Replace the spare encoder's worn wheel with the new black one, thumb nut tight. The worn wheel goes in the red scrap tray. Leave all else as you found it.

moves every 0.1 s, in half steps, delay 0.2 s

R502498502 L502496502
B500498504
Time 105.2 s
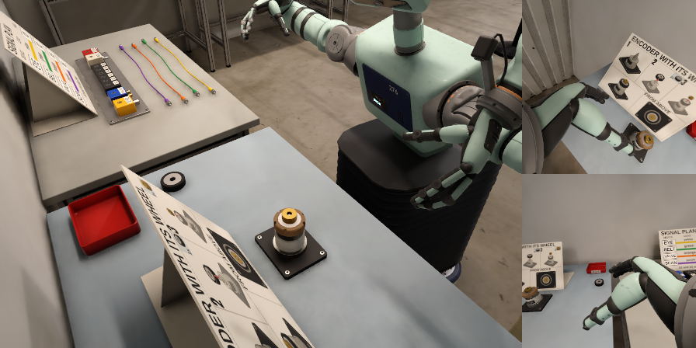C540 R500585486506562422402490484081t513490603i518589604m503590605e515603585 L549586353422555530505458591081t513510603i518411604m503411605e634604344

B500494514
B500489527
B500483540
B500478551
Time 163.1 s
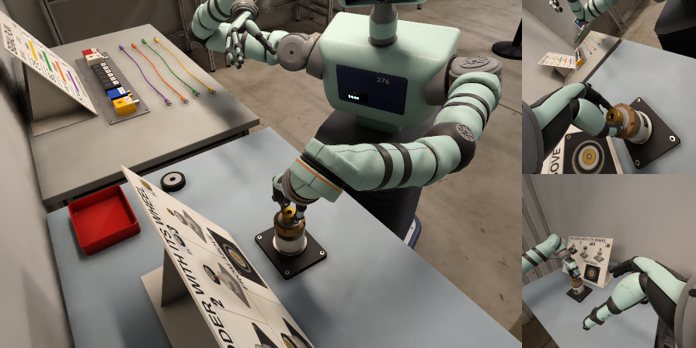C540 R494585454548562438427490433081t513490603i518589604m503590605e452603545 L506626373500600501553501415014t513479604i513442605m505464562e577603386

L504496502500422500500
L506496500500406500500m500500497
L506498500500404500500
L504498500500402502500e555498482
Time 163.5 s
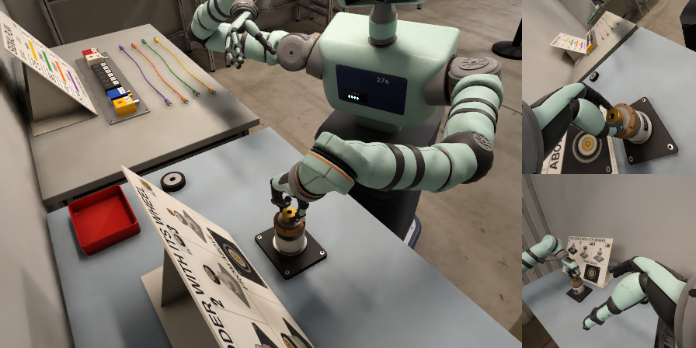C540 R494585454548562438427490433081t513490603i518589604m503590605e452603545 L506626373500600500576500435013t513479604i513443605m505464558e586606381

L504498500500402502500i501511497m500500498
L504498500500404502500
L504498500500404500500
L504496500500402500500i501512497m500499498
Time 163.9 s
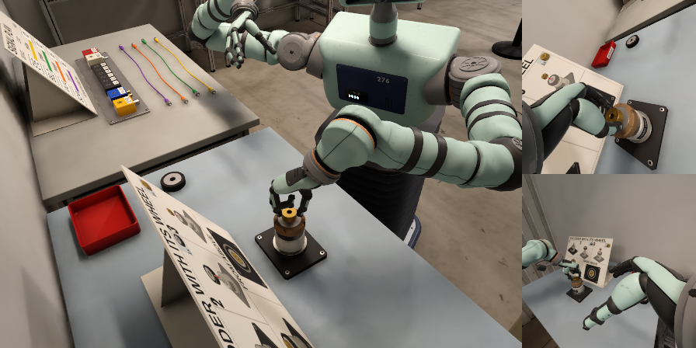C540 R494585454548562438427490433081t513490603i518589604m503590605e452603545 L506626374500600500600500504012t512478604i513442605m505464556e599605376

L504496500500402500500
L504498500498402500500
L504498500498402500500
L504496502498404500500
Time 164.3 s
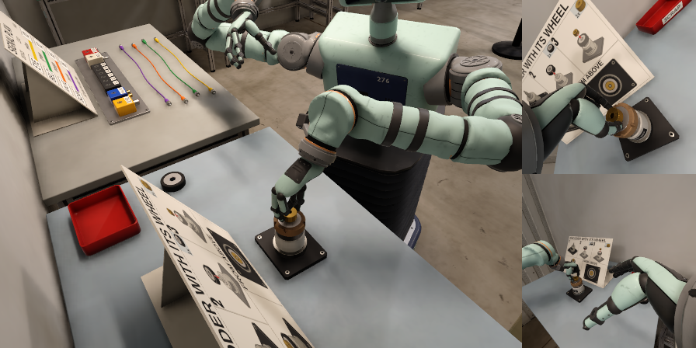C540 R494585454548562438427490433081t513490603i518589604m503590605e452603545 L506626374500600501571499570013t513478604i513442605m505463553e597594378

L504498500500402498500
L504498500500402498500
L504496502498410498500
L504496502498446500500
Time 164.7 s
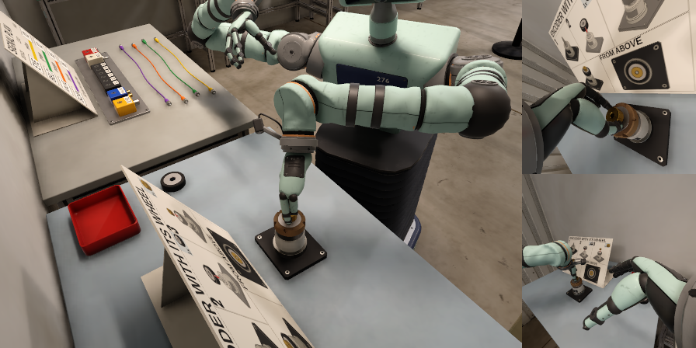C540 R494585454548562438427490433081t513490603i518589604m503590605e452602545 L506626373499600501504499600013t513478604i513443605m505463553e583582387

L506496502498482500500
hold
L504496502500500500500
L504496502
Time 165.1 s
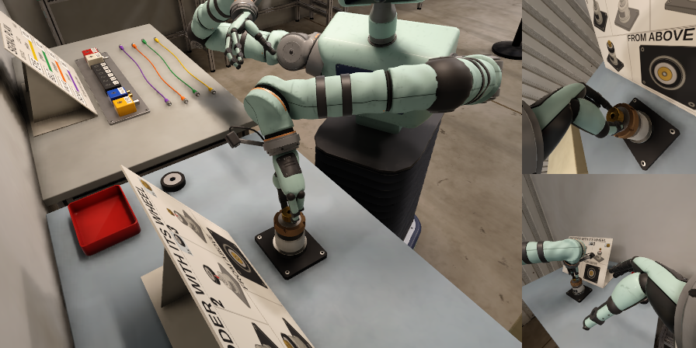C540 R494585454548562438427490433081t513490603i518589604m503590605e452602545 L506626373500600500461500592013t514478604i513443605m505463553e573577396

Lt500492498i501508498
L504498502500504500500t500497499i500503499
L504498502500512500500t500501500i500499500
L504498502500546500500t500501500i500499500
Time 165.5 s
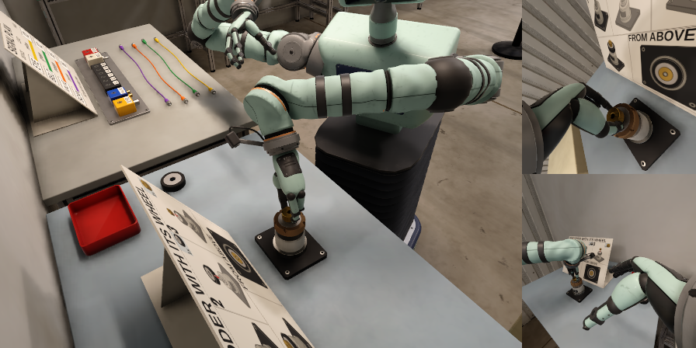C540 R494585454548562438427490433081t513490603i518589604m503590605e452602545 L506626373500600500461500592013t514479604i513443605m505463553e573577397

L504498502502580500500t500502500i500498500
L506496500502594500500t500503500i500499500
L504496500500596500500t500504500i500497500e568564443
L502498500500594502500
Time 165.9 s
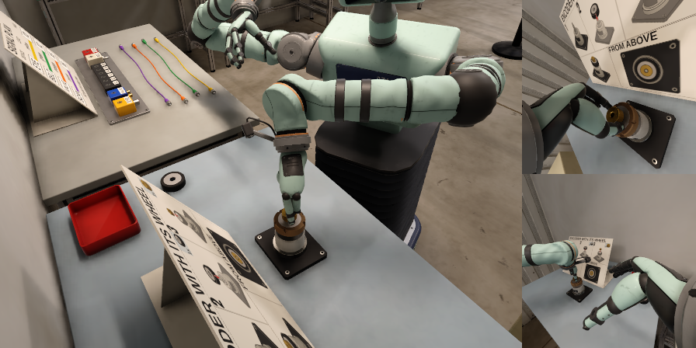C540 R494585454548562438427490433081t513490603i518589604m503590605e452603545 L507626374500600500503500600017t514480604i513440605m505463553e581580390

L502498500500594502500
L504498500500596502500t499502500m500501504
L504498500502596500500m500500505
L502498500502596500500t499501500m500500506
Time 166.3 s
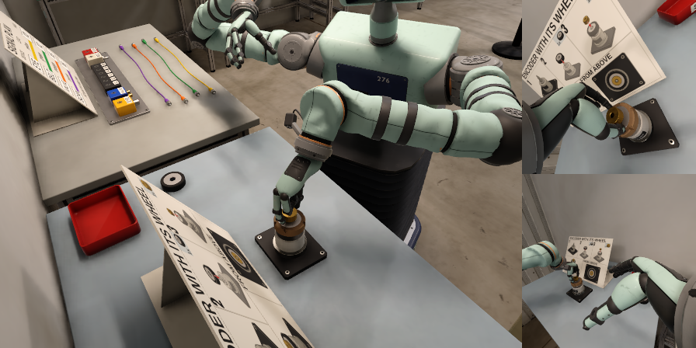C540 R494585454548562438427490433081t513490603i518589604m503590605e452603545 L507626374500600500569500572021t514483604i513437605m505463553e595593379

L502498500502596502500m500500505
L502498500502596502500m500500504
L502498500502596500500m500500503
L502498500500596500500
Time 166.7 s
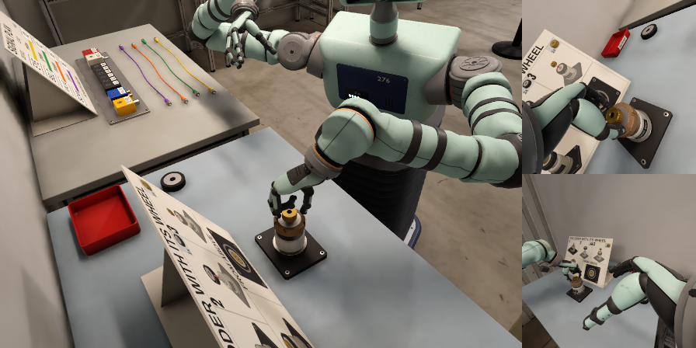C540 R494585454548562438427490433081t513490603i518589604m503590605e452603545 L507626373500600500600500506022t513485604i513437605m505463560e600604376

L502498502500596500500
L502498502500596500500
L502498502500588500500
L502496504498554500500
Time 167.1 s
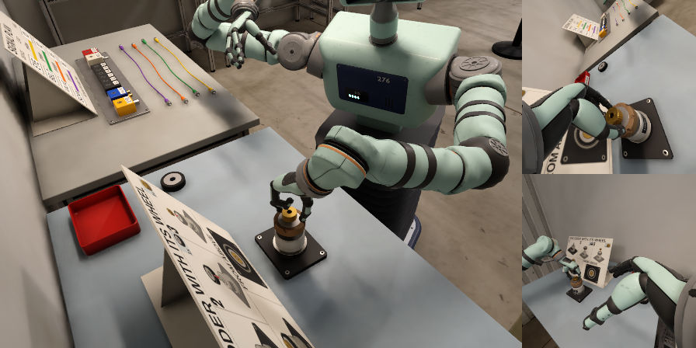C540 R494585453548562438427490433081t513490603i518589604m503590605e452603545 L507626373500600501578500437022t513485604i513437605m505463562e589607380

L502496504498518500500
hold
hold
hold
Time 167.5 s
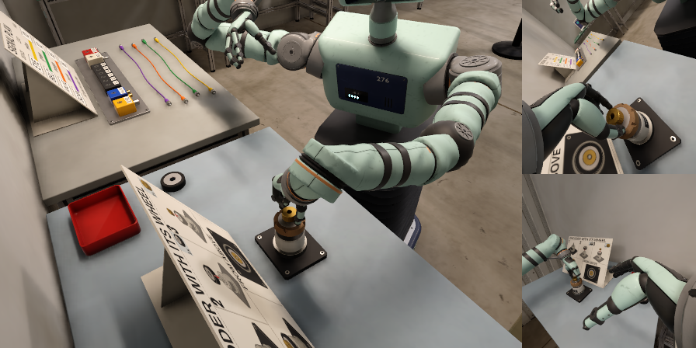C540 R494585454548562438427490433081t513490603i518589604m503590605e452603545 L506626373500600501553501415022t513485604i513437605m505463562e577602387

hold
Lt500495500i500505500
hold
Li500505500
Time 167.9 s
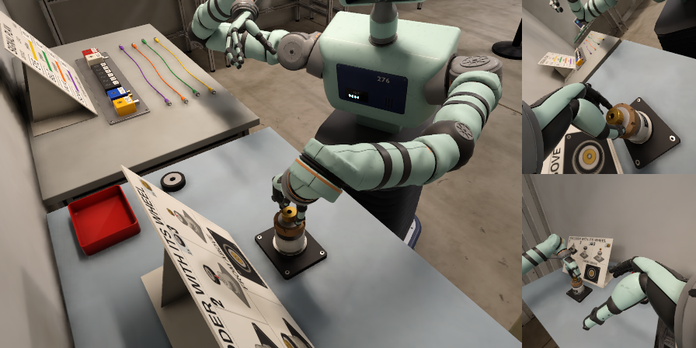C540 R494585454548562438427490433081t513490603i518589604m503590605e452603545 L506626373500600501553501415022t513485604i513437605m505463562e577602387

Lt500496500i500504500
Li500504499
Lt500493498i501508498m500500498
Lt500489497i501512497m500500497
hold
L506496502500478500500t501489497i502513497m500500497
L504496502500438500500
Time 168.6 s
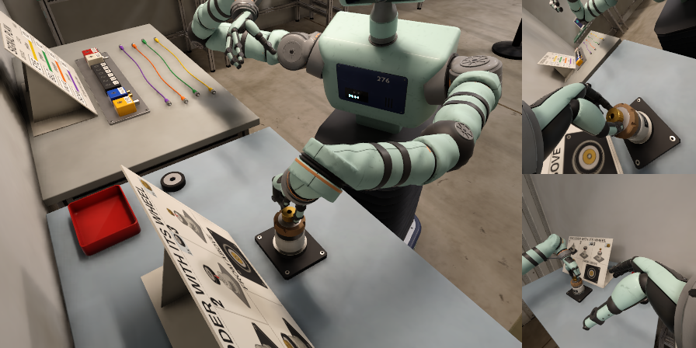C540 R494585454548562438427490433081t513490603i518589604m503590605e452603545 L506626373500600501553501415013t513479604i513443605m505463560e577602387

L506496500500412500500i502512497m500500497
L506496500500404500500
L504496502500402502500
L504496502500402502500m500500498
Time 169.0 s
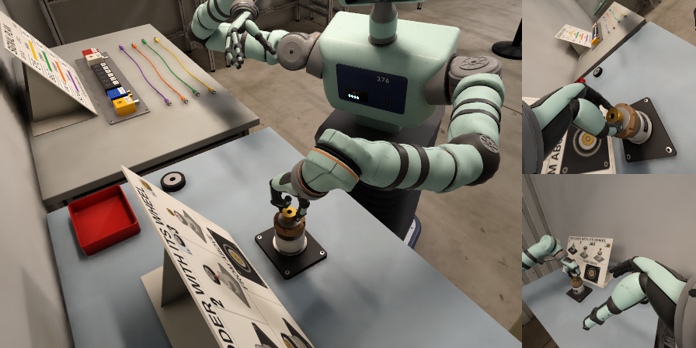C540 R494585454548562438427490433081t513490603i518589604m503590605e452603545 L506626373501600500582500443013t512478604i513443605m506463557e588606380

L504496502500404502500
L504496502500404502500
L504496502500404500500m500499498
L504496502500402500500
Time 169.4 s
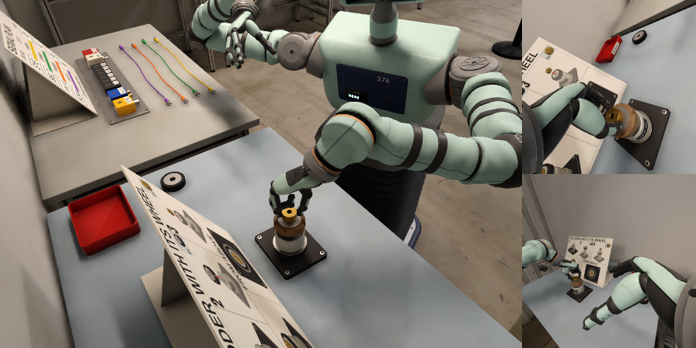C540 R494585454548562438427490433081t513490603i518589604m503590605e452603545 L506626373500600500599500513013t512478604i513442605m506463555e600603376

L504496502500402500500
L504496502498402500500
L504496502498402500500
L504496502498402498500
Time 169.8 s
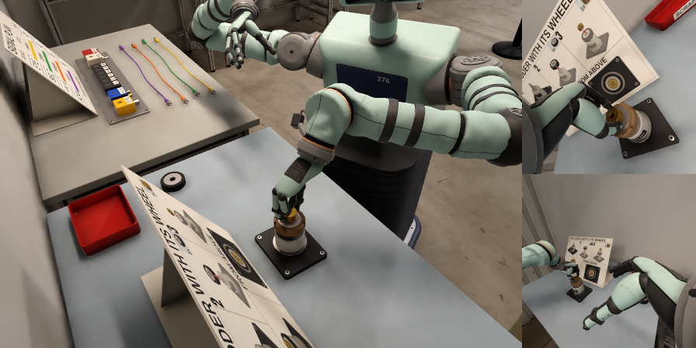C540 R494585454548562438427490433081t513490603i518589604m503590605e452603545 L506626373500600501564499577013t513478604i513442605m506462553e596591379

L504496500498402498500
L504496500498402498500
L504496502498424500500
L504494502498466500500
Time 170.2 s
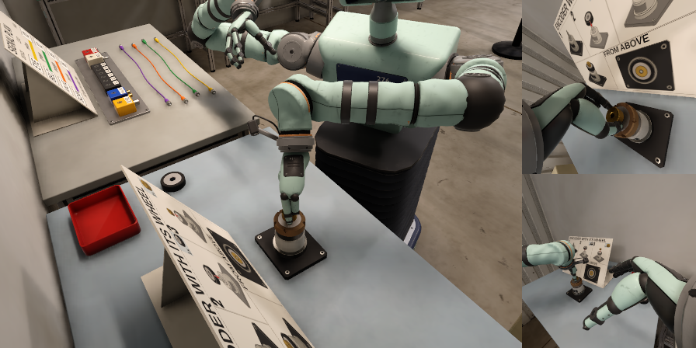C540 R494585454548562438427490433081t513490603i518589604m503590605e452602545 L506626373500600500495500600013t513478604i513443605m506462553e581580389

L506494502500492500500
hold
L504496502
L504496502500502500500t500494499i500506499
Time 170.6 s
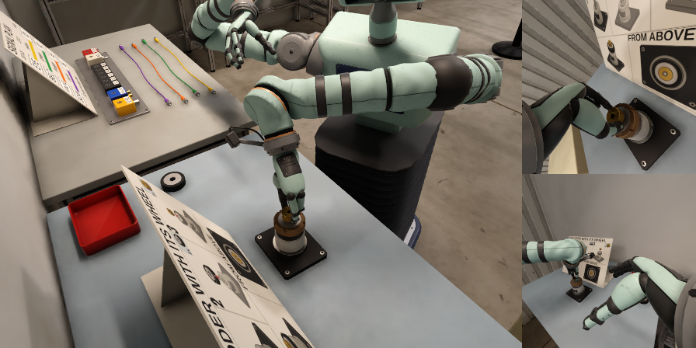C540 R494585453548562438427490433081t513490603i518589604m503590605e453602545 L506626373500600500461500592013t514479604i513443605m506462553e573577397

L504496502500504500500t499500500i500500501
L504496502500528500500t500501500i500499500
L504498502500564500500t500502500i500499500e546532450
L504498500500588500500t500502500i500499499
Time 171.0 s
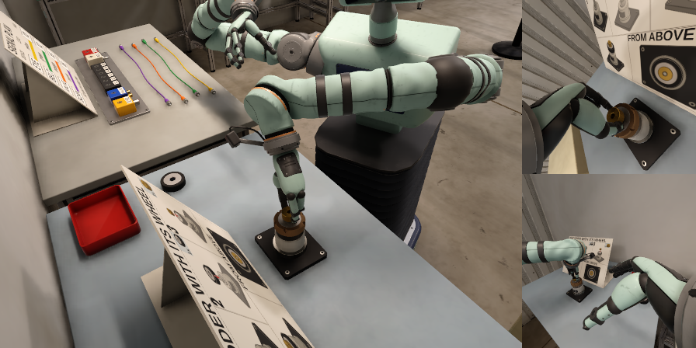C540 R494585454548562438427490433081t513490603i518589604m503590605e452602545 L506626373500600500462500593014t514479604i513442606m506462553e573577397

L504498500500596502500t500503500i501498499
L502496500500596502500
L502496500500596500500
L504498502502596500500t500502500i500498500m500501503
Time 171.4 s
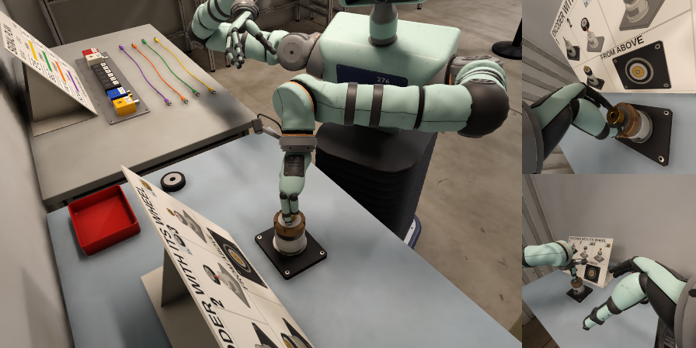C540 R494585453548562438427490433081t513490603i518589604m503590605e452603545 L507626373500600500521500598018t514481604i513440605m506462553e586585385

L504498500502596502500i499499500m500500505
L504498498502596502500t499501500m500500505
L504498500500596500500t499501500i499499500m500500505
L502498500500596502500m500501504
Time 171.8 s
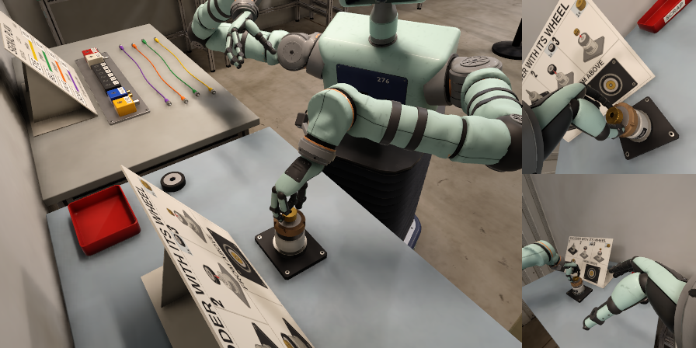C540 R494585454548562438427490433081t513490603i518589604m503590605e452603545 L507626374500600500582500558021t514483604i514438605m506463556e598597377

L500498500502596502500m500501503
L502498500502596500500m500500502
L502498502500596500500
L502496502500596500500
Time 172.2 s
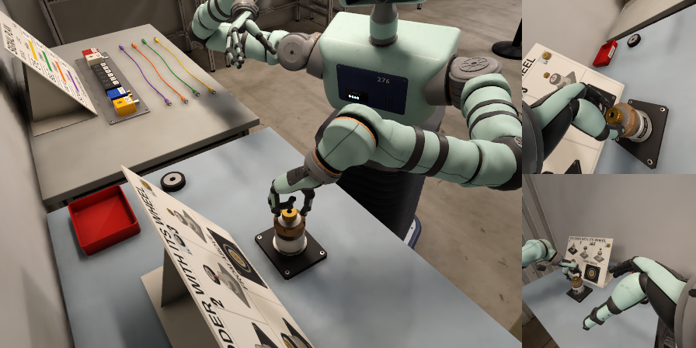C540 R494585454548562438427490433081t513490603i518589604m503590605e452603545 L507626373500600500599500488021t513484604i513437605m506463561e598606377

L502498502500596500500
L502498504500574500500
L502496504498534500500
hold
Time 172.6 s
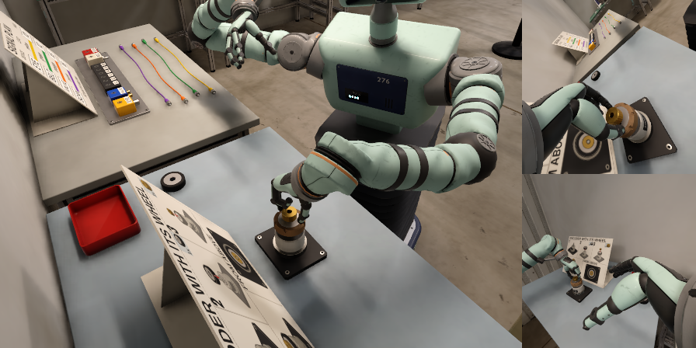C540 R494585453548562438427490433081t513490603i518589604m503590605e452603545 L507626373500600501565501424022t513484604i513437605m506463562e582604383

hold
hold
L504498502
Lt500498500i500502500
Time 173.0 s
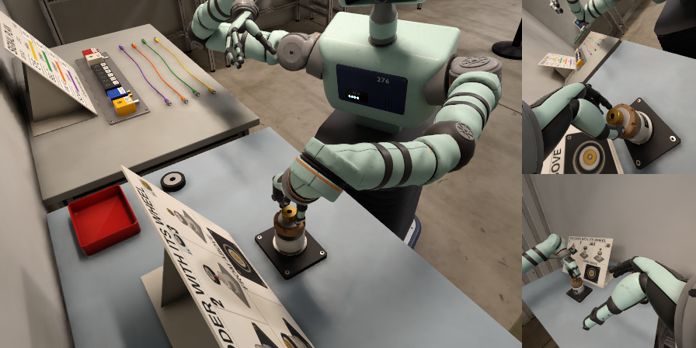C540 R494585454548562438427490433081t513490603i518589604m503590605e452603545 L506626373500600501553501415022t513484604i513437605m506463562e577602386

Lt500496500i500504500
Li500504500
Lt500496500i500504500
Lt500497500i500504500
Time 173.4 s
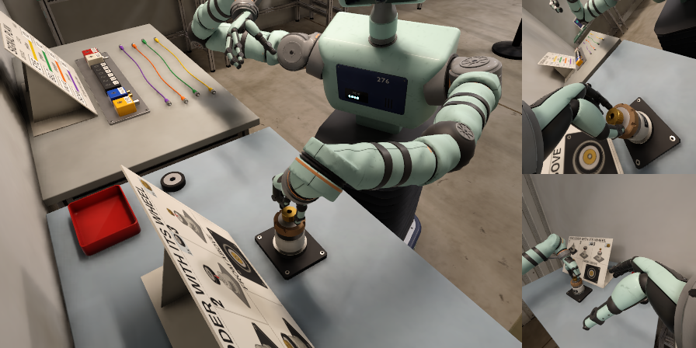C540 R494585454548562438427490433081t513490603i518589604m503590605e452603545 L506626373500600500553500415019t513483604i513438605m506463562e577602386

Lt500497500i500501500
Lt500499500i500502500
Lt500494499i501506499m500500499
Lt501490497i502511497m500500497
hold
L504498502500494500500t501489497i501512497m500500497
L504496502500460500500m500500497
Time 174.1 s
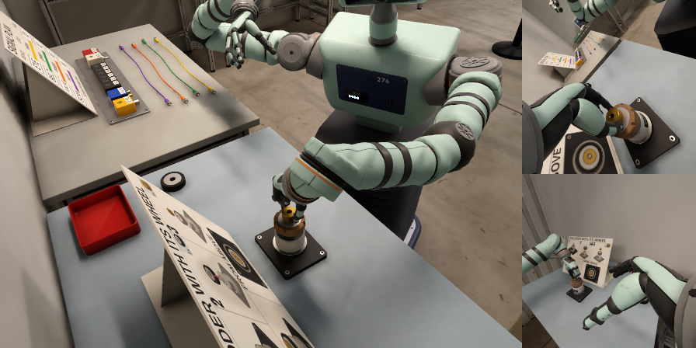C540 R494585454548562438427490433081t513490603i518589604m503590605e452603545 L506626373500600500553500415013t513478604i513442605m506463560e577602386

L504496502500422500500
L506496500500406500500m500500497
L506496500500404502500
L504496500500402502500
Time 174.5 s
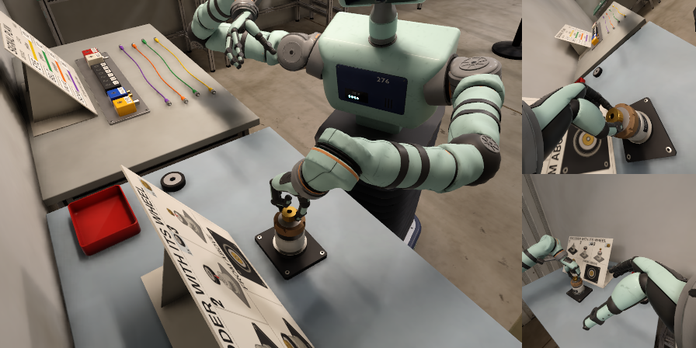C540 R494585454548562438427490433081t513490603i518589604m503590605e452603545 L506626373501600500582499443013t512478604i513443605m506463557e586606381

L504496500500402502500m500500498
L504496500500402502500
L504496500500402502500
L504496500500404502500
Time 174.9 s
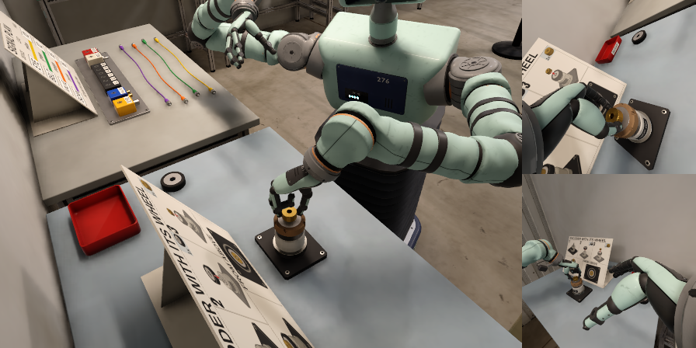C540 R494585454548562438427490433081t513490603i518589604m503590605e452603545 L506626373501600500599499513013t513478604i513442605m506463554e600603376

L504496502500402500500
L504496500500402500500
L504496500498402500500
L504496500498402498500
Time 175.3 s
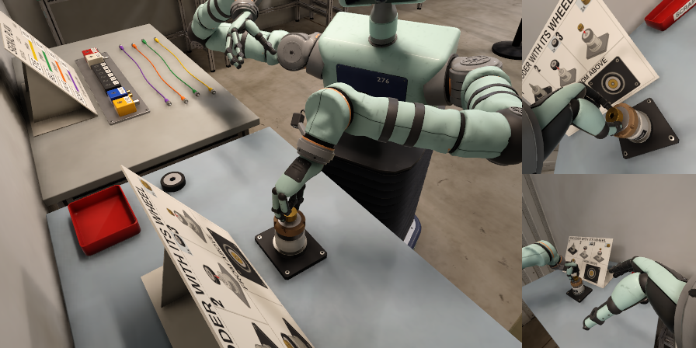C540 R494585454548562438427490433081t513490603i518589604m503590605e452603545 L506626374500600501564499577012t513477604i513442605m506463554e597592378

L504496500500402498500
L504496500498402498500
L506496502498410500500
L506494502498446500500
